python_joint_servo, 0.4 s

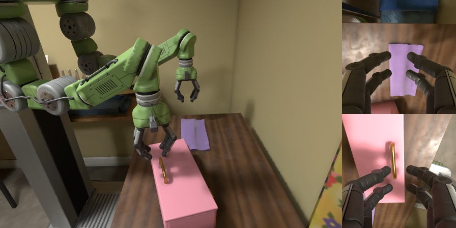R joints 15 -13 93 37 110 160 -102, 493 -305 156, 1 0 -100, -95 -30 -1, 26, tips 18 -21 146, 18 21 147, -18 20 147, -18 -20 146. L joints -9 10 63 44 111 158 -57, 565 120 129, 0 0 -100, 100 5 0, 26, tips 18 21 146, 18 -21 147, -18 -21 147, -18 21 147. Torso joints 651. Base. Camera 607 -758 512, -12 88 -47, 99 10 -7
right.servo_j([0.256, -0.222, 1.625, 0.647, 1.920, 2.787, -1.787])
right.gripper.move(0.026)
right.move_thumb(0.018, -0.021, 0.146)
right.move_index(0.018, 0.021, 0.147)
right.move_middle(-0.018, 0.020, 0.147)
right.move_ring(-0.018, -0.020, 0.146)
left.servo_j([-0.158, 0.169, 1.102, 0.768, 1.937, 2.763, -0.993])
left.gripper.move(0.026)
left.move_thumb(0.018, 0.021, 0.146)
left.move_index(0.018, -0.021, 0.147)
left.move_middle(-0.018, -0.021, 0.147)
left.move_ring(-0.018, 0.021, 0.147)
torso.move(0.651)
base.move(0.000, 0.000, 0.000)

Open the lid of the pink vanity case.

right.servo_j([0.296, -0.242, 1.639, 0.655, 1.890, 2.813, -1.868])
right.move_middle(-0.018, 0.020, 0.146)
right.move_ring(-0.018, -0.021, 0.146)
left.servo_j([-0.156, 0.148, 1.134, 0.758, 1.924, 2.777, -1.008])
left.move_thumb(0.018, 0.022, 0.146)
left.move_index(0.018, -0.022, 0.146)
left.move_middle(-0.018, -0.022, 0.147)
left.move_ring(-0.018, 0.022, 0.147)
